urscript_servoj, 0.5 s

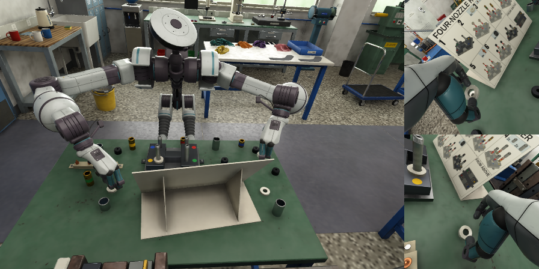R joints 123 57 -80 98 95 -59 -11, 811 -234 40, 0 0 -100, 64 77 0, 31, tips 23 22 135, 24 93 137, 9 54 93. L joints 101 65 -42 107 79 -79 10, 756 362 130, 1 1 -100, -91 43 -1, 18, tips 25 -31 133, 25 -84 135, 9 -55 81. Torso joints 249. Base. Camera 1422 32 717, -81 9 -58, 7 100 6
servoj([2.1414, 0.9966, -1.4006, 1.7059, 1.6543, -1.0346, -0.1953]) # right
rq_move(188) # right
set_thumb([0.023, 0.022, 0.135]) # right
set_index([0.024, 0.093, 0.137]) # right
set_middle([0.009, 0.054, 0.093]) # right
servoj([1.7687, 1.1421, -0.7336, 1.8708, 1.3756, -1.3766, 0.1746]) # left
rq_move(215) # left
set_thumb([0.025, -0.031, 0.133]) # left
set_index([0.025, -0.084, 0.135]) # left
set_middle([0.009, -0.055, 0.081]) # left
set_torso([0.249])
set_base([0.000, 0.000, 0.0000])

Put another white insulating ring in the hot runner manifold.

servoj([2.1413, 0.9968, -1.4010, 1.7068, 1.6530, -1.0343, -0.1944]) # right
set_thumb([0.024, 0.022, 0.135]) # right
servoj([1.8234, 1.0214, -0.7584, 2.0427, 1.3103, -1.4855, 0.4063]) # left
rq_move(223) # left
set_thumb([0.025, -0.032, 0.132]) # left
set_index([0.026, -0.080, 0.134]) # left
set_middle([0.009, -0.054, 0.081]) # left
set_base([0.000, 0.000, 0.0003])
